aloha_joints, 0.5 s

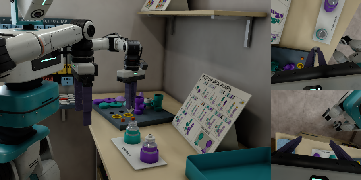R joints 103 45 -83 122 -74 99 -137, 355 -162 227, 0 0 -100, -57 82 0, 128. L joints 93 54 -90 115 93 -92 32, 407 229 143, -1 0 -100, -49 -87 0, 15. Torso joints 375. Base. Camera 714 -959 529, -23 94 -25, 97 24 3
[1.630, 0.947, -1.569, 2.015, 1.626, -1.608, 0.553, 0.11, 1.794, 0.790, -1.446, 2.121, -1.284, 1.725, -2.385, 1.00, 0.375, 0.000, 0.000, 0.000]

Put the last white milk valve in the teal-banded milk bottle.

[1.614, 0.706, -1.561, 1.855, 1.618, -1.597, 0.907, 0.08, 1.792, 0.790, -1.447, 2.122, -1.286, 1.723, -2.384, 1.00, 0.377, 0.000, 0.000, 0.000]
